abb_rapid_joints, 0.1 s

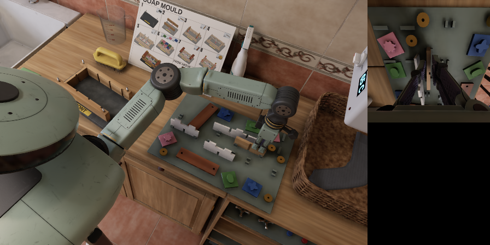R joints -1 109 86 79 72 98 4, 668 -369 71, 0 0 -100, -99 -12 0, 15. Torso joints 603. Base. Camera 71 -371 911, 50 27 -82, 56 -82 7
MoveAbsJ [-1.5,108.7,85.8,78.6,72.4,97.7,4.2], vmax, fine, tool0;
g_MoveTo 14.6;
Set_torso [602.5];
Set_base [0.0,0.0,0.0];

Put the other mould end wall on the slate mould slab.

MoveAbsJ [-2.0,107.6,86.6,80.0,73.3,96.2,3.7], vmax, fine, tool0;
Set_base [0.0,0.1,0.0];
